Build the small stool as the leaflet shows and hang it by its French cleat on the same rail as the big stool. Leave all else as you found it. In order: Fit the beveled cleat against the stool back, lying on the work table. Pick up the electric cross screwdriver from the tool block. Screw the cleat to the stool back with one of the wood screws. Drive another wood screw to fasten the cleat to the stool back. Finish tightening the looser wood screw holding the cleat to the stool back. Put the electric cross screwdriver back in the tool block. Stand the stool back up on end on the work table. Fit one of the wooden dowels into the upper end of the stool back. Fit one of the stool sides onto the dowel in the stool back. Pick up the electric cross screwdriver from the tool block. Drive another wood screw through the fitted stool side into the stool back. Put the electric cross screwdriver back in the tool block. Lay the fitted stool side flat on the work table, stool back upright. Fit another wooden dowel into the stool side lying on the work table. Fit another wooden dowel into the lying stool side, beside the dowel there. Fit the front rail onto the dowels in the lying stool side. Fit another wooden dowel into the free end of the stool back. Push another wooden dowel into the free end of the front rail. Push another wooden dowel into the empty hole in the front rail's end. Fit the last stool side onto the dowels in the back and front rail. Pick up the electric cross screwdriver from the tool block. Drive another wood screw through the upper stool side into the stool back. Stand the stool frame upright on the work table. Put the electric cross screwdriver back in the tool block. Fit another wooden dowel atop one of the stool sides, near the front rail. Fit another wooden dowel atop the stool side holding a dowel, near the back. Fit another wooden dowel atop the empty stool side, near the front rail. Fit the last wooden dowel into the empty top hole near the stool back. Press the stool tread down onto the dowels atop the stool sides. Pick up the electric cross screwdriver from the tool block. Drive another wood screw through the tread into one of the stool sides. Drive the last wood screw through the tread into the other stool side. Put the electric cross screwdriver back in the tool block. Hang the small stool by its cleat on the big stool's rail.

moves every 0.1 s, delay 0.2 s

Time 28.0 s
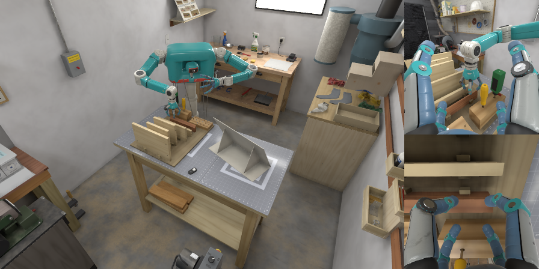C539 R443765636500600500477500597056t500465623i535500623m500535623r465500623e380699669 L503707657405500469478429567126t500573623i573500623m500427623r427500623e607708722

hold
R500501502498500501500
R501503504495500503500i499500500m500499500r501500500
R502508506492500505500t500504499i493500498m500493498r507500498
R502512508489500507500t500503500i497500500m500497500r503500500
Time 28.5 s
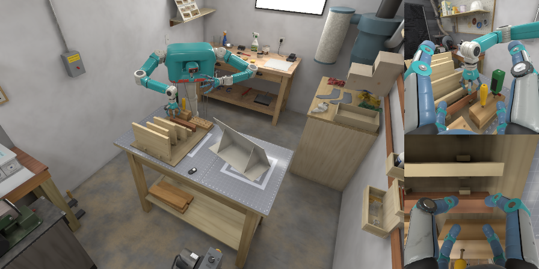C539 R443765636499600499477501597056t500465623i535500623m500535623r465500623e380699669 L503706657405500469478429567126t500573623i573500623m500427623r427500623e607708722

R502515508487500508500t500507499i490500498m500490498r510500498
R501517507488500507500t500514496i480500493m500480493r520500493
R500520503493500504500t500502500i497500500m500497500r503500500
R497521498t500495502i508500503m500508503r492500503
R497517497i513500504m500512504r488500504 L499499501
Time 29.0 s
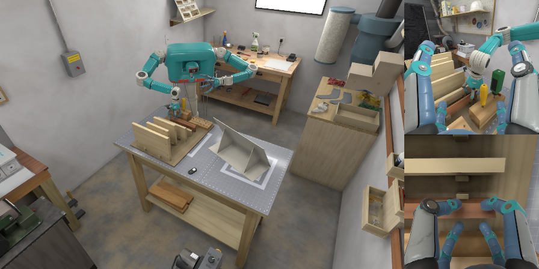C539 R444772639488597480476517596036t500474621i523500621m500523621r477500621e383702669 L503706657405500469478429567126t500573623i573500623m500427623r427500623e607708722

R498512498i509500502
R498506499i503500500r494500501
Rt500509500i490500500m500491500r505500502
Rt500512500i488500500m500488500r506500503
Rt500513500i488500500m500488500r506500503
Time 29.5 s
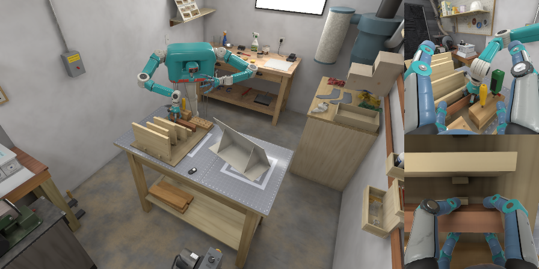C539 R444779638488597478475519595047t500469623i532500623m500530623r475500620e384705670 L503706658405500469478429567126t500573623i573500623m500427623r427500623e607708722

Rt500498499i500500499m500494499r508500502
Rt500498499i500500499m500498499r499500502
Rt500517492i479500490m500481490r514500494
Rt500531483i461500475m500467477r528500481
Rt500536474i455500461m500460464r538500467
